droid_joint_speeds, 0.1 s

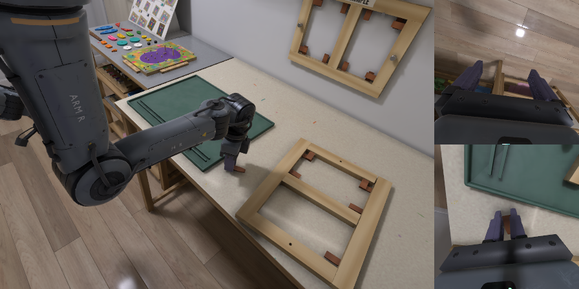R joints -10 -1 3 97 7 -87 58, 372 -273 816, 0 0 -100, 93 37 0, 18. L joints -47 -7 10 97 -4 -49 -9, 61 269 694, 0 0 -100, 0 100 0, 94. Torso joints 570. Base. Camera -62 -555 1395, 57 44 -69, 66 -75 6

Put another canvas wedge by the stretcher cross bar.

[0.05, 0.01, 0.24, 0.31, 0.02, -0.35, -0.08, 0.82, 0.01, 0.00, -0.01, 0.00, 0.01, 0.00, 0.00, 0.00, 0.000, 0.000, 0.000, 0.00]
